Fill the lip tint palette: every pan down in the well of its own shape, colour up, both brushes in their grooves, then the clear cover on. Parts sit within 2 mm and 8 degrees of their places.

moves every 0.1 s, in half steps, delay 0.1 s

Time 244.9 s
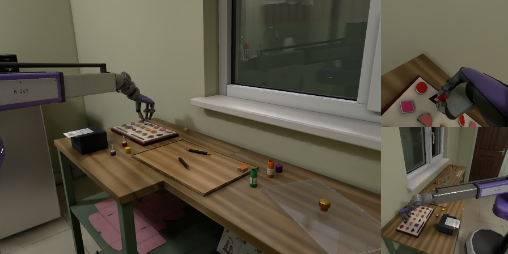C517 R443596599503600502576496565014t514531622i524556622m506564623r491530575l482532567e415544553

hold
hold
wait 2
Rt502504499
hold
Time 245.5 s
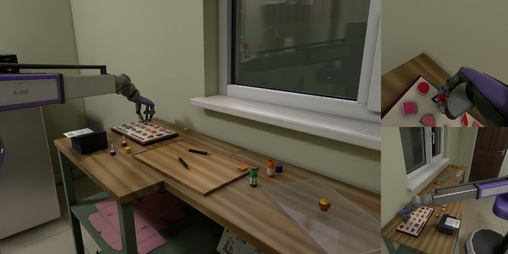C517 R443598599503600502576496565014t514531622i524556622m506564623r491530575l482532567e414546553

hold
R497502501497508501500
R496506503496514503500t500503499m500498500
R498508504496512503500t500501500i500499500m500499500
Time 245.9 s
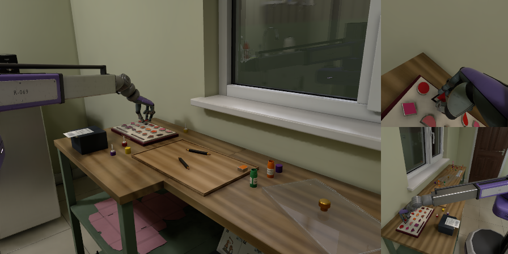C517 R443598599503600501578497562015t515531623i524556622m506564623r491530575l482532567e414546554

R499506502499506502500t500499500i500501500m500501500r500500501l500500501
R498506499r500501500l500500501
R499504497t500499500m500501500r500500499l501500500
R499502497t500499500i500502501m500501500r500500499l500500499
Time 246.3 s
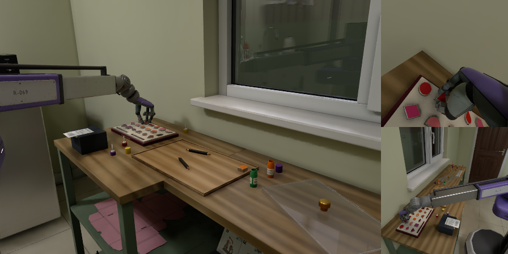C517 R442600600502600500581498559017t515529623i524557622m506565623r491531576l482532567e413547556

R501500498t500497500i500504501m500504500
Rt500494499i500508501m500506499r500500501l500500501
Ri500509501m500504500r500500502l500501502
Rm500501500r500501502l501501503
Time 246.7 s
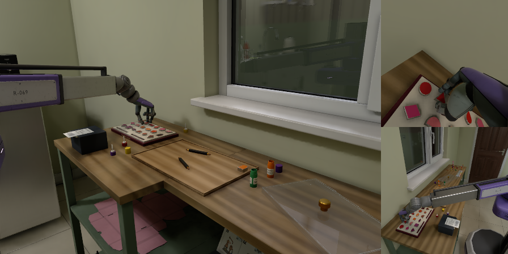C517 R442600600502600500581499559024t515527622i524563623m506570623r491530575l482532567e414547556

Rm500498500r500501502
Rm500497500
Rt500500501l500500502
hold
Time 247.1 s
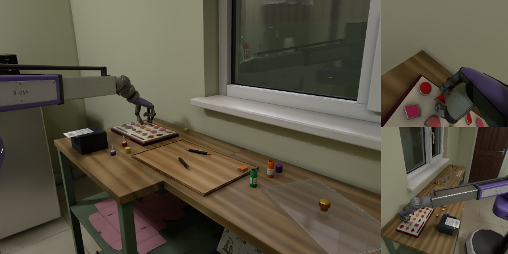C517 R442600600502600500581498559028t515524621i524568624m506568623r491532578l482532570e414547556

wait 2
R503484495t500501500
R507472488t500499500i499501499m500502499
R520466470t500496500i499506500m500505500
R536470449t500497500i500505500m500505500
